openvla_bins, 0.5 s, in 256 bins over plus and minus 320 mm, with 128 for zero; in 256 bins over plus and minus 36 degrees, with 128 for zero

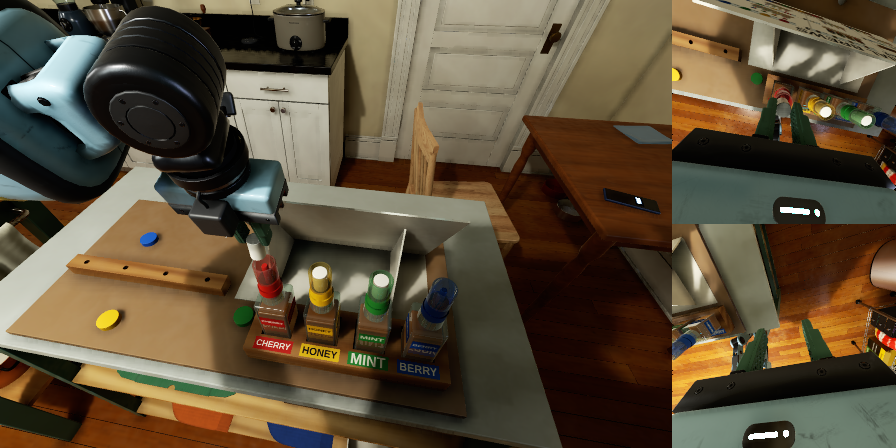R 438 35 321, 0 71 71, 99 11 -11, 49. L -108 13 369, 3 50 86, 99 11 -10, 21. Base. Head -1 45. Camera 573, 0 -71 -71

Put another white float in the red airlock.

128 128 128 128 128 128 113 129 130 129 126 129 127 34 128 128 128 128 128
